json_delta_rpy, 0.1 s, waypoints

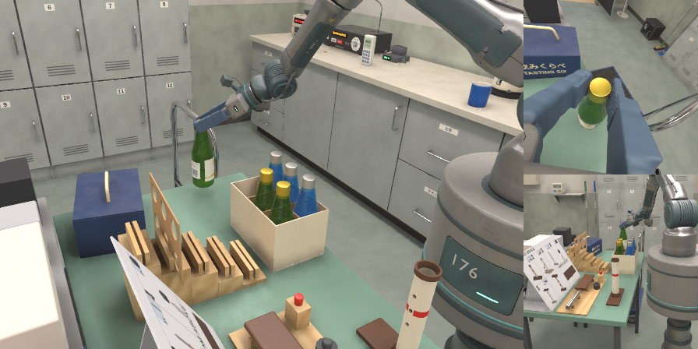R 323 -734 211, 63 -57 -53, -67 -74 0, 29. Base. Camera 840 244 628, -53 -71 -46, -81 58 3

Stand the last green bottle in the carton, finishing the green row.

{"arm": {"position": {"x": 0.1, "y": 53.4, "z": 53.8}, "rotation": {"roll": -0.5, "pitch": 0.0, "yaw": 8.7}, "grip": 0.02}, "base": {"forward": 0.1, "left": 0.0, "turn_left": 0.0}}
